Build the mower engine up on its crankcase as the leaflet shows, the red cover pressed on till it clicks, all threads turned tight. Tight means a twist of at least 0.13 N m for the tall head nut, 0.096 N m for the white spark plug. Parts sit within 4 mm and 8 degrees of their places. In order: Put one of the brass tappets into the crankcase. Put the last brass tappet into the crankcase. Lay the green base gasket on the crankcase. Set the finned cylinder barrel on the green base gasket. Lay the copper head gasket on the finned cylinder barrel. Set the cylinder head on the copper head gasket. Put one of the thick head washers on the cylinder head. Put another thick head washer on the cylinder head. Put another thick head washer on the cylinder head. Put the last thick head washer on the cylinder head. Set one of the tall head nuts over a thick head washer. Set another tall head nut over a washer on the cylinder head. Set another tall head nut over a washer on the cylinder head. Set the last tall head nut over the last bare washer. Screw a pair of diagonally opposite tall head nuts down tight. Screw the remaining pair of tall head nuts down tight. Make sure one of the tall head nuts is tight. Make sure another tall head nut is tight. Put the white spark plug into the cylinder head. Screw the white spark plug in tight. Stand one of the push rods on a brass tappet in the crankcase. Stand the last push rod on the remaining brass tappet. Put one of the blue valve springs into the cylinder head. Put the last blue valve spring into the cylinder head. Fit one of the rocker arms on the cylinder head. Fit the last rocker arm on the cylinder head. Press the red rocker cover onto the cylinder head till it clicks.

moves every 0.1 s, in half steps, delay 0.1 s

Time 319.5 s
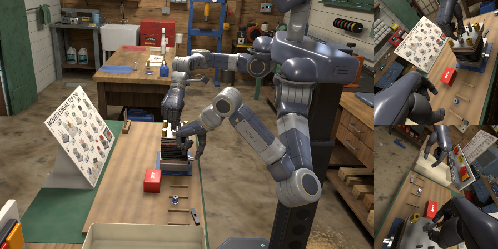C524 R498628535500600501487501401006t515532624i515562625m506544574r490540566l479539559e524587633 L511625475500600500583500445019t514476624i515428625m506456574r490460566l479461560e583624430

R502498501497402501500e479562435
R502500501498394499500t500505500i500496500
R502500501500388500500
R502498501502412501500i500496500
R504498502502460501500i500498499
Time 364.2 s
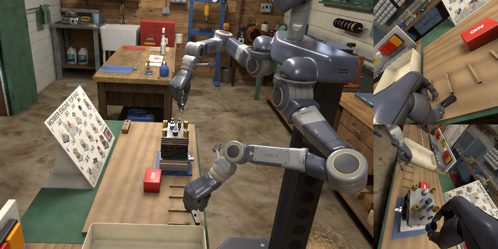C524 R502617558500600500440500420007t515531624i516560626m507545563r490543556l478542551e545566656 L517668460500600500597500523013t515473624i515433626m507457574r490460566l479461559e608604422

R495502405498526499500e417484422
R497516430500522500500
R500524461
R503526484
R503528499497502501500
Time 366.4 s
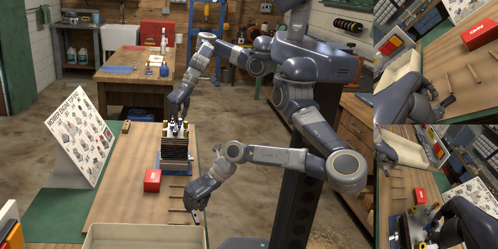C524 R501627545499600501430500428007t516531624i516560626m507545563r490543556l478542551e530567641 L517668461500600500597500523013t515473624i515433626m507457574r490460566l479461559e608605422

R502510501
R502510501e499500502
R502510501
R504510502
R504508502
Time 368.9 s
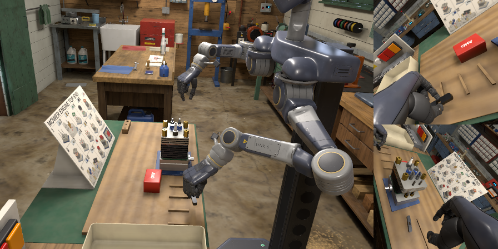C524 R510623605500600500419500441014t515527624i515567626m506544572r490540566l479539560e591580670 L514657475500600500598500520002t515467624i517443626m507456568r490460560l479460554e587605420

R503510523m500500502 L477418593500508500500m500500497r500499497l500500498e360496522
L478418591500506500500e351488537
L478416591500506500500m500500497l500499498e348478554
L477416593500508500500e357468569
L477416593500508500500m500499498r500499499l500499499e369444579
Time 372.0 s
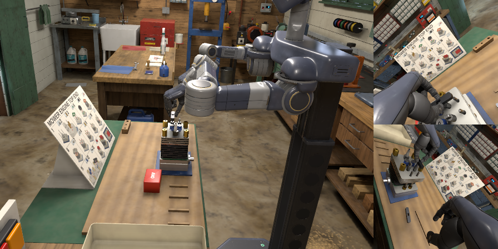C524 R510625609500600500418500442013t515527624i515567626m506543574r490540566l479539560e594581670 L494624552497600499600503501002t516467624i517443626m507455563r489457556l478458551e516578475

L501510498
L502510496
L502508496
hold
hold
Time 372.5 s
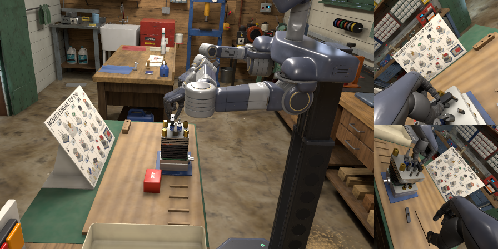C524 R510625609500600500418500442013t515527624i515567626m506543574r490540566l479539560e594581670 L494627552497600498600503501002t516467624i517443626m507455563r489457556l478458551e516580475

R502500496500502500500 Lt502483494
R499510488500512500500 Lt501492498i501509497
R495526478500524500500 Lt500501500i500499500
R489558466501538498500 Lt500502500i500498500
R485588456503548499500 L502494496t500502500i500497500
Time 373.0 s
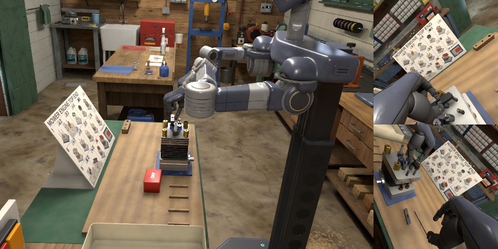C524 R509632605501600500409501458013t515527624i515567626m506544574r490540566l479539560e589581670 L494627552497600498600503501005t516469624i516442626m507455563r489457556l478458551e516580475

R483600450502552501500e414580485 L498480486t500503500i499497500
R481602450501554503500 L492464470501502498500t500502500i499495500m500501504r500501504l500501503
R481600450501554503500 L485456441502502496500t499500500r500501503e518478442
R485596451501552503500 L476456412501502494500m500501508r500502506l501502506e530480415
R491580461502540501500 L470486396r500501504e541504400
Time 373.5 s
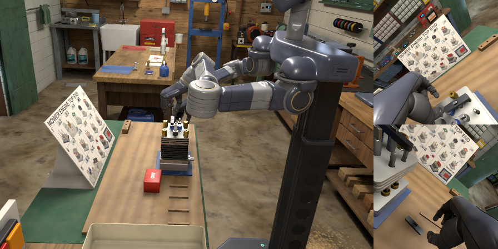C524 R503662591500600499400500510013t515527624i515567626m506544574r490540566l479539560e567609660 L489618537500600499600500500009t515470624i516436626m507457570r490459561l478460556e520576462

R496560474502526501500 L471526395501502498500m499499504r500500504l500500503
R499534488502514501500 L474562407m499500502r500500502l500500502e552542414
L478584422500502500500m500500502r500500502e551546431
R502500501 L482594434m500500502r500500502e549554445
R502500501 L485598442l501500501e546552457
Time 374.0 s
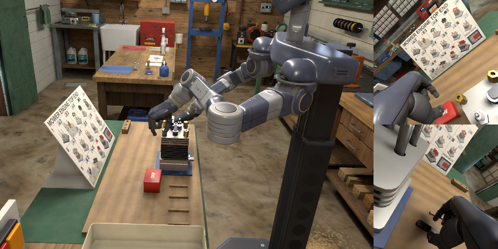C524 R502668589500600500402500519013t515527624i515567626m506544574r490540566l479539560e564617655 L481638514501600499600499498009t515470624i516436626m506456573r490459565l478461559e533587441

L486600443501500503500m500500501e546552466
L486596445501502503500r500501501e543548473
L490578458e532536484
L495558473500500500500
L497532488
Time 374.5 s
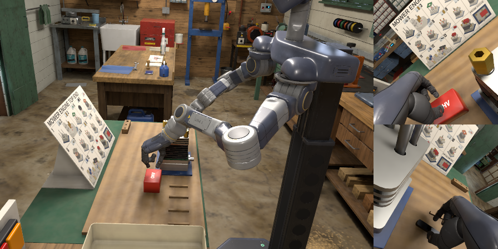C524 R502668589500600500402500519013t515527624i515567626m506544574r490540566l479539560e564617655 L478660503500600500600500498009t515470624i516436626m506457574r490460566l479461559e543598434

hold
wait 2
L503498499
hold
R502498501
R501500503
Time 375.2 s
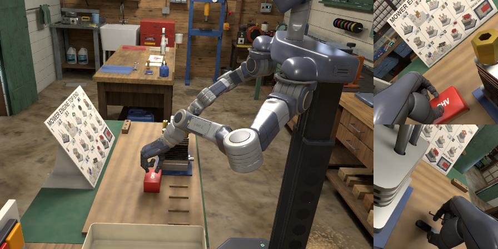C524 R502668589500600500402500519013t515527624i515567626m506544574r490540566l479539560e564617655 L478660503500600500600500498009t515470624i516436626m506457574r490460566l479461559e544599434

hold
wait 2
Lt500501501i499499500
Lt500508502i500490502m500499506r500500503l500501501
Lt500522502i499476501m498491529r500502517l501503510
Lt500533499i502469499m497464546r498482545l500495533
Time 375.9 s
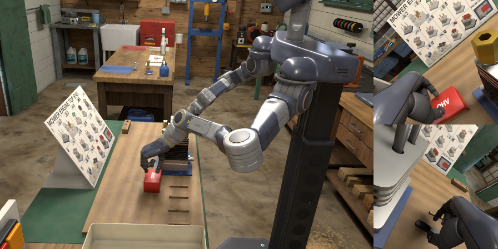C524 R502669589500600500402500519013t515527624i515567626m506544574r490540566l479539560e564617655 L478660503500600500600500498025t515480626i515424628m506456586r490462573l479463563e544599434

Lt500532497i505470497m498441540r497449551l496465546
Lt500521497i506482497m500456520r498435532l491437530
Lm501476502r500454508l494449509
Lm500489499r501482498l498472495
Lm500493499r500494498l500489495
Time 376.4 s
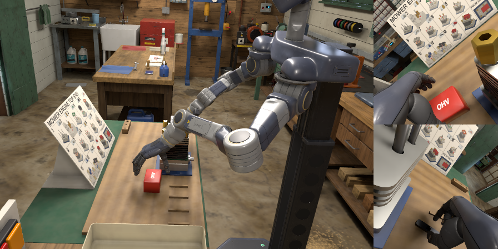C524 R502669589500600500402500519013t515527624i515567626m506544574r490540566l479539560e564617655 L478660503500600500600500498096t515512623i521394624m504397625r488396622l472402605e544599434

Lt500498501i500501500m500501500r500499499l500496498
R503506499 Lt500490501i500509501m500512500r500508500l500507504
R503518499 L502496501i500514501m500512500r500513500l500504502
R504524500 Li500506501m500505500l500503502
R504522502i500497499 Lt500495500i500505500m500504500l500501501
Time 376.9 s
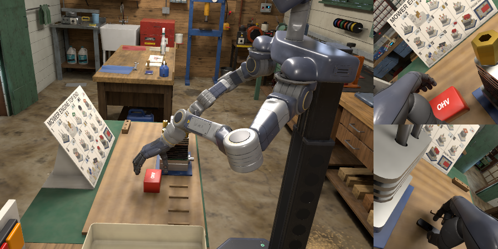C524 R502672589500600500402500519013t515527624i515567626m506544574r490540566l479539560e565618654 L478660503500600500600500498081t515502624i521406626m504406625r488407621l472403606e544599434

R502516501t500504500i501493499 Lt500495501i500502500m500501500l500504502
R503508499i500494500 Lt500489501i500506500m500503500
R502502501t500504500 Lt500497500i500499500m500501500
R502500501t500504500i500496500 Lt500492500i500503500m500503500
Rt500504500i501494500 Lt500504500i500499500m500501500
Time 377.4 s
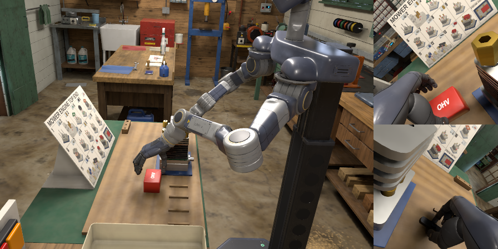C524 R502674589500600500402500519005t515532624i516560626m506544574r490540566l479539560e566619654 L478660503500600500600500498067t515492625i521410626m504410625r488408621l472407608e544599434

Rt500504500 Lm500499500
Rt500503499i501496498 Lm500499500
Rt501510497i502489496m500500498r500500498l500501498
R502482496500498500500t502517494i503483493m500500497r500500497l501500497
R502452492t502518494i503483493m500500497r500500497l501500497
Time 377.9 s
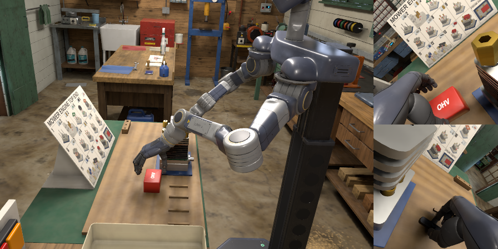C524 R502673589500600500402500518002t516533624i517557625m506544572r490540564l479539558e565618654 L478660503500600500600500498073t515497625i521409626m504409625r488408621l472407608e544599434

R501420483500498500500t502519494i503482493m500500497r500500497l501500497e467480500
R502394472500496500500m500500497r500500497e446472493
R501382463500494500500m500500497r500500497l500500498e432470484
R502380461500494500500t502517494i500481492m500500497r500500497l500500498e423464476
R501378463500494500500e419454470
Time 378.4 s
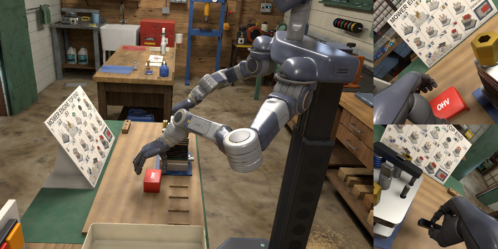C524 R502645581500600500401500514001t514535624i517558626m506544568r490540560l479539554e551611651 L478660503500600500600500498073t515497625i521409626m504409625r488408621l472407608e544599434

R501378463500494500500t504517494m500500497r500501497l500501498e417442464
R502392448501492498500e410404461
R500412423501490498500i503482493m500500497e408368451
R499446410499488502500m500501498r500501499l500501499e427368443
R501484406498486504500e446420436
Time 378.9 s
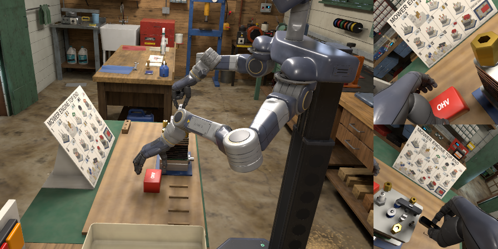C524 R501619564500600500400500506002t516534624i516557626m506544564r490541557l478541552e527583639 L478660503500600500600500498073t515497625i521409626m504409625r488408621l472407608e544599434

R503510427498490504500e463470441
R503518455499494502500m500500499r500502499l500501499e478502461
R500514480499496502500e491506485
Re499506497
hold
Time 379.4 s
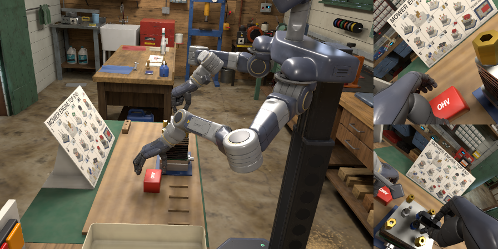C524 R501622552498600500400498500002t516534624i516557626m506545563r490543556l478542550e521580630 L478660503500600500600500498073t515497625i521409626m504409625r488408621l472407608e544598434

R504500502
hold
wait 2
L501498503
hold
hold
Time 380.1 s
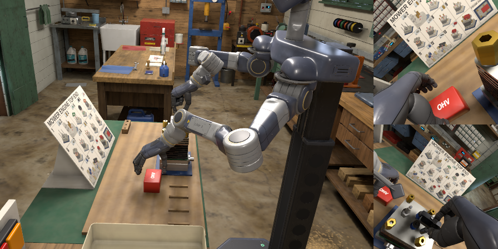C524 R501622552498600500400498500002t516534624i516557626m506545563r490543556l478542550e521580630 L478660503500600500600500498073t515497625i521409626m504409625r488408621l472407608e543599434

hold
R502502501t501518493
R504506502500498500500
R504508502503496499500
R504510502
R504510502500498500500
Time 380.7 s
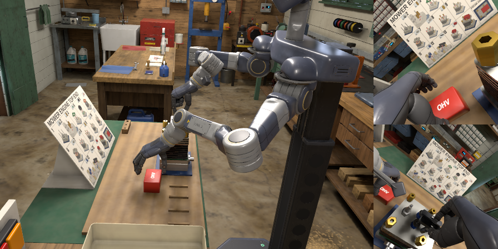C524 R501624552498600501400498498002t516534624i516558626m506545563r490543556l478542550e522581630 L478660503500600500600500498073t515497625i521409626m504409625r488408621l472407608e543599434

R502510501
R502510501
R502506501
hold
R504500500
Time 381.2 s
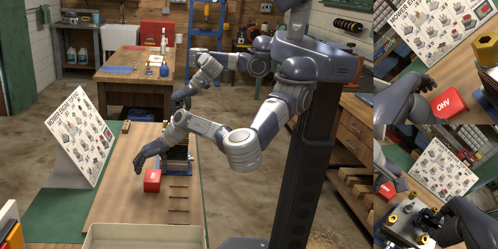C524 R501627552498600501400498497002t516534624i516558626m506545563r490543556l478542550e522583631 L478660503500600500600500498073t515497625i521409626m504409625r488408621l472407608e543599434

hold
hold
R502498501t501510497i502489496 L506512501
R502496501t500501500i500499500 L509524500500498500500
Rt500499500i500501500 L506528501
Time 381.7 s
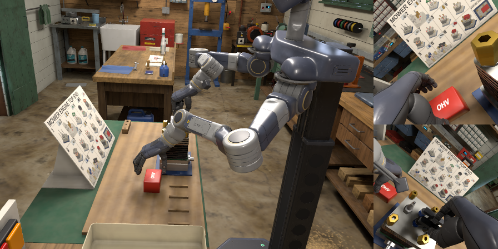C524 R501627552498600501400498497003t515534624i516558626m506545563r490543556l478542550e522583631 L478662503500600500600500498073t515497625i521409626m504409625r488408621l472407608e544600434

R503494503 L504524502t500499500i500502500m500504500r500505500l500504501
R501480516t500499500i500501500 L504516502t500498500i500503500m500505500
R503466537t500501500i500499500 Li500503500m500505500r500505500l500505501
R506472573499500497500t500494500i499507500m500500502r500499502l500499501e548488573 Lt500498500i500503500m500505500r500505500l500506500
R505484604t500498500i499505499m500499507r500498506l501498505e579500602 L502498501t500498500i500503500m500505500r500505500l500506500
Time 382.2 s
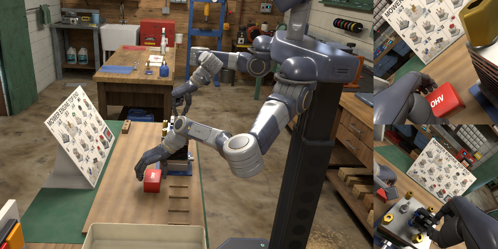C524 R502622561499600501400499497006t515531624i516560626m506545563r490543556l478542551e527580640 L479666503500600500600500499067t515495625i521413626m504415625r488414621l472414609e545603435

R508496618499500497500t500494500i500508499m500499505r500499504l501497505e602518608 Lt500498500i500503500m500505500r500505500l500505500
R509502621t500498500i500503500m500499507r500499503l501499505e621524601 Lt500498500i500504500m500505500r500505500l500506500e498498499
R507504620t500495500i500505500m500500505r500498504l500500503e636526588 Lt500498500i500504500m500501500r500505500l500506500
R507504620t500496500i500504500m500500505l500500503e644526570 Lt500497500i500504500m500499500r500505500l500505500
R507506620t500495500i500504500r500500502e644530550 Li500504500r500501500l500505500
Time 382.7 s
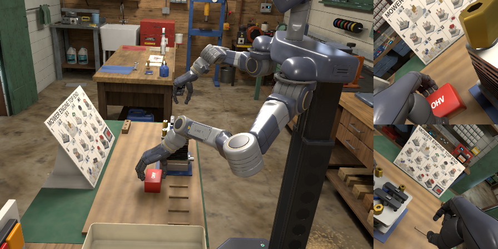C524 R503622591500600500400500497015t515526624i515569625m506543572r491540563l478539557e562587665 L479666504500600500600500499059t515493625i521418626m504420626r488421621l472423609e545603435

R507504620t500496500i500503500r500500502e638528530 Lt500502500i500505500r500499500l500505500
R507504615500500500500t500497500i500503500l500500501e625524515 Li500505500l500505500
R506504606t500497500r500501501e602522503 Lt500494500i500502500m500502500r500501500l500496500
R506508582e570516497 Lt501481499i500508499m500505499r500502500
R504512554 Lt502470495i500514497m500508498r500504500
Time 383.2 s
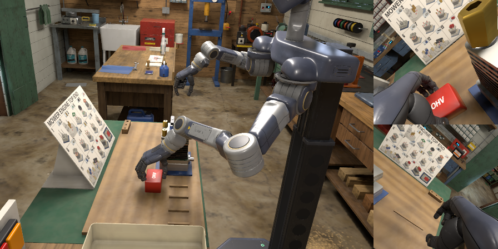C524 R505624623500600500400500497024t515520624i515574625m506543574r491540566l478539559e594593668 L479666504500600500600500499055t515491625i521422626m504420625r488421622l472424609e544603435

R502508525 Lt502469494i500518496m500508498r500505499
R501502507 Lt502467493i499521495m500510498l501501500
Li499522495m500511498r500505499l501504500
Lt501467493
Li500521496l500502500
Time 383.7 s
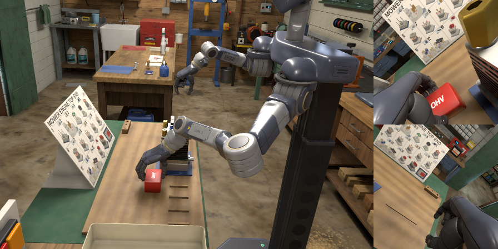C524 R505625627500600500400500497024t515519624i515574625m506543574r491541566l478539559e596594668 L479666504500600500600500499053t516490625i520422625m504422625r487422621l473426609e544603435

hold
R503498497
hold
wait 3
Lt500467493m501509498
hold
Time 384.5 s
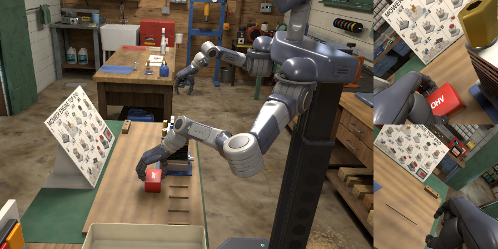C524 R505625627500600500400500497024t515519624i515574625m506543574r491541566l478539559e596594668 L479666504500600500600500499053t516490624i521422625m504422625r487422621l473427609e544603435

hold
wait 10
Lt499467493
hold
hold
hold
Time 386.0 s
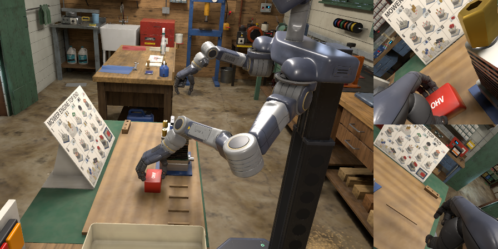C524 R505625627500600500400500497024t515519624i515574625m506543574r491541566l478539559e596594668 L479666504500600500600500499053t514491624i521423625m504422625r487422621l473427609e544603435

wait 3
Lt502466494i500520496r501505500
hold
hold
L504470502
L505438504e493466492
L508408512e482448496
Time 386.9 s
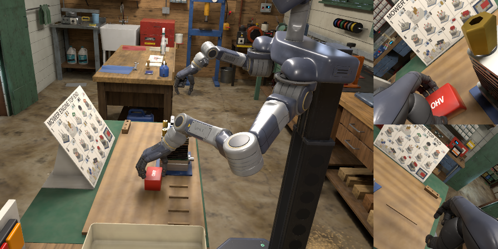C524 R505625627500600500400500497024t515519624i515574625m506543574r491541566l478539559e596594668 L479660504500600500600500499053t514491624i522423625m504422625r488422622l473427609e544599434

L510388522e475442502
L514378528t503466493e472440509
L513376530500500500500e470434513
L513378530e469432519
L514378533e470438523
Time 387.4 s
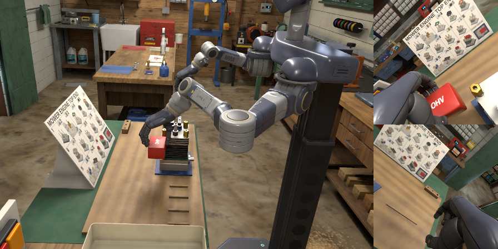C524 R505625627500600500400500497024t515519624i515574625m506543574r491541566l478539559e596595668 L482628511500600500600500499053t515491624i522423626m505422625r488422622l473427609e536582437

L520384547e464436541
L527400565e456440553
L536436589e448450575
L541470607500498500500e443462595
L543502612e446484605
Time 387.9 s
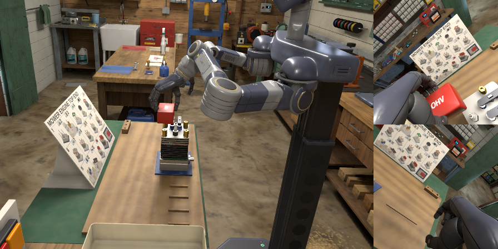C524 R505625627500600500400500497024t515519624i515574625m506543574r491541566l478539559e596594668 L490606532500600500600500499053t515491624i522423626m505422625r488422622l473427609e524568454

L541518607e455496603
L535526582e470504585
L525526555500500500500e482506560
L515526529
L508524510
